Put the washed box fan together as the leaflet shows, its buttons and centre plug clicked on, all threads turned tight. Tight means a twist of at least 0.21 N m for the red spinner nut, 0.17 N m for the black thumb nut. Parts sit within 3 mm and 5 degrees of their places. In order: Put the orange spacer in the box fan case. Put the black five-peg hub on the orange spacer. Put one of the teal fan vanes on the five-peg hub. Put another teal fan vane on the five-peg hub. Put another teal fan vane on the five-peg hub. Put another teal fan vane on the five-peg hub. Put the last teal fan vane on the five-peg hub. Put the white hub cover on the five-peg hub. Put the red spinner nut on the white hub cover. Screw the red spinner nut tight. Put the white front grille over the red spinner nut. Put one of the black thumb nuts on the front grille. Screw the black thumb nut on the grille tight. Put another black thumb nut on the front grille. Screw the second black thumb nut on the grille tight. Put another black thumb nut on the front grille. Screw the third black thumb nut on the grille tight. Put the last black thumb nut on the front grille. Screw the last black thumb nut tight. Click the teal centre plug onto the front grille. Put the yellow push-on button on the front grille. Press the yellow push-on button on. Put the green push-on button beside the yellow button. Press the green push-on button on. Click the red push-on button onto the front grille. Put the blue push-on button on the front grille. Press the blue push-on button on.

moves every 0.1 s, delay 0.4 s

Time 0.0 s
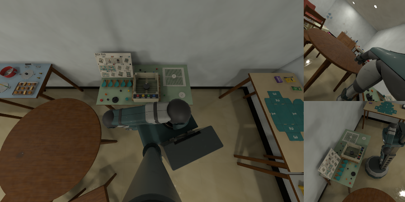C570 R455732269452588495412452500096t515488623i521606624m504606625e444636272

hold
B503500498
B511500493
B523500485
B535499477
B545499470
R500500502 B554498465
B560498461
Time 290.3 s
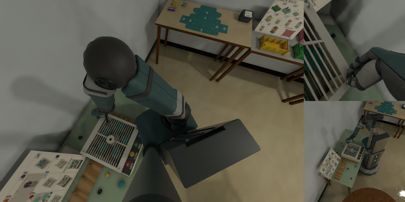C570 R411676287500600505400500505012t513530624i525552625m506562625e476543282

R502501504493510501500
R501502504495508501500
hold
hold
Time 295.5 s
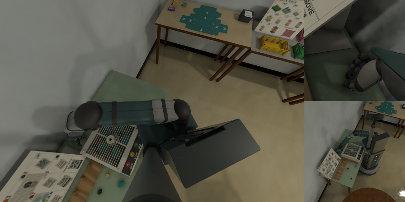C570 R359706250500600500401500487029t515525624i524569625m506569625e445587265

Rt500504500i500495500m500495500
Rt500499500i500495500m500501500
Rt500506498i499498499m500498499
Rt501513496i499497498m500496497
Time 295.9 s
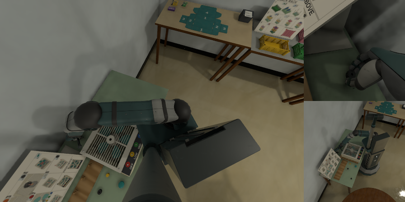C570 R359706250500600500401500487020t515529624i524563625m506564625e445587265

R500499500m500495498
R500492500t501511497
R500485500i499495499
R500482500
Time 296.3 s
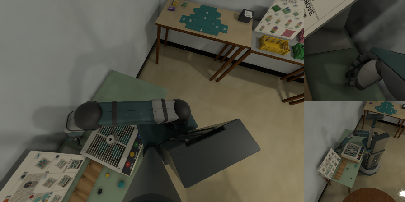C570 R359706250500600500401500487018t515529624i524561625m506563625e445587265

R501484500
R501490500
R500496500
hold
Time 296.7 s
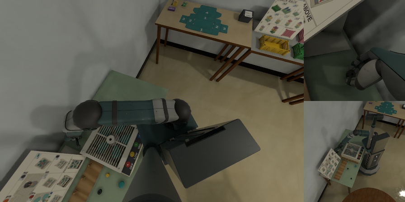C570 R359702250500600500401500487017t515531624i524562625m507563625e445585265

hold
R505489497500499500500
R511478493
R516466489500498500500i499494498m499494498
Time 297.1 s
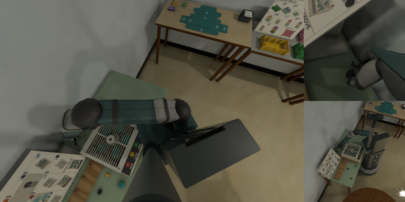C570 R359698250500600500401500487017t515530624i524562625m507563625e447581266

R519460487500497500500t501510498i499495498
R522456484500496500500
R524457482500496500500t501513497i499494498m500494498
R527460480500496499500t502515496m500493498
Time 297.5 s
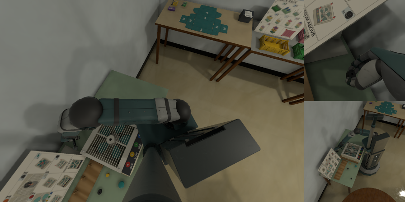C570 R362692248500600500401500485017t515530624i524562625m507563625e449577265

R531467478500495499500i499493498m500493497
R536479474500494499500
R537492473500494499500
R528504479500495500500
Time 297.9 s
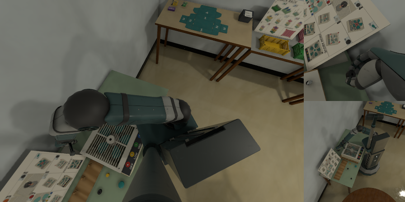C570 R371674241499600500402499480016t515530624i524561625m506563625e458561263

R518511486500497500500
R508509493500498499500
R503504497
hold
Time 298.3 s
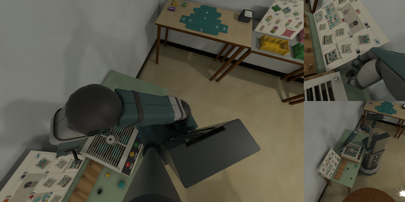C570 R385667231500600500404500472016t516531624i524561625m506562625e469550260

hold
R500503500
R500507499
R500508499t500515496
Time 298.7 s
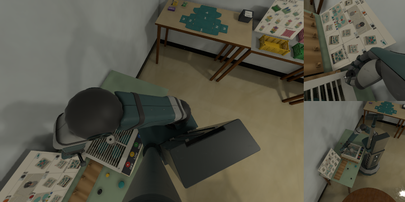C570 R389670229500600500405500470016t516531624i524561625m506562625e469550259

R500506500
R500505500
R500504500
R501504500
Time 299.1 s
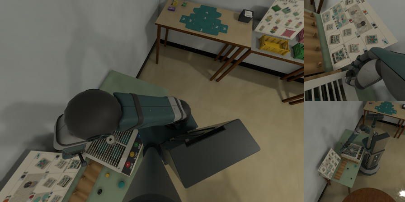C570 R389672229501600500405501470016t516531624i524561625m506562625e469551258

R501506501
hold
hold
R501495500
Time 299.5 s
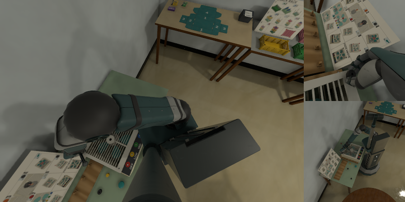C570 R389674228500600500405500470016t515531624i524561625m506562625e467552258

R501487500
R500488500
hold
hold
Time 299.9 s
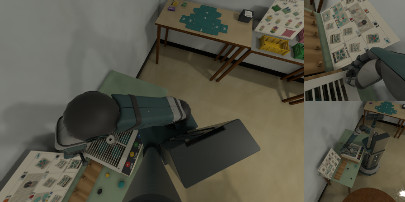C570 R389674229500600500405500470016t515531624i524561625m506562625e467552258

hold
R500503500
R500507500
R500508500
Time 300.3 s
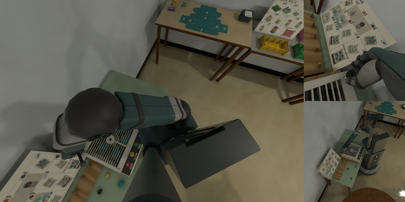C570 R389670229500600500405501470016t515531624i524561625m506563625e469550258

R500506500
R501504500
R500503500
R501502500
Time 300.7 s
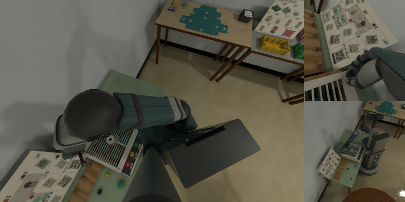C570 R389672229501600500405501470016t515531624i524561625m506563625e469551258

hold
R501501501
R501501502
R500501502
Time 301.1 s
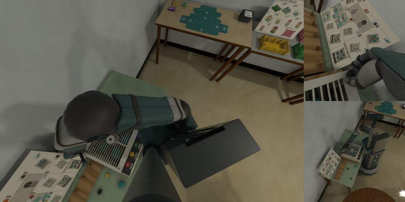C570 R389674228500600500405500470016t515531624i524561625m506563625e468552258

R499501501
R498500499t502515495m500493498
R499499498
R500499498
